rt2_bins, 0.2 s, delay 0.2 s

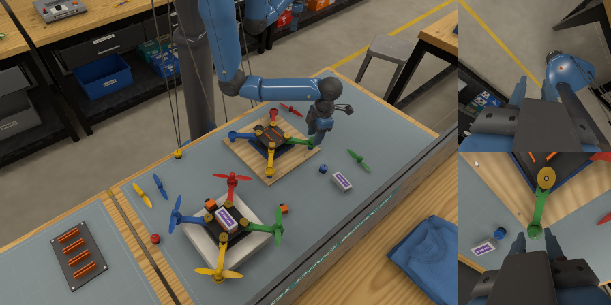R 447 -189 878, 0 0 -100, -57 82 0, 41. L 191 480 910, 0 0 -100, 18 -98 0, 33. Base. Camera 437 -993 1720, -23 58 -78, 93 38 0

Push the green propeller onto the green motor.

0 148 130 131 128 129 180 145 128 128 128 128 128 128 165 128 128 128
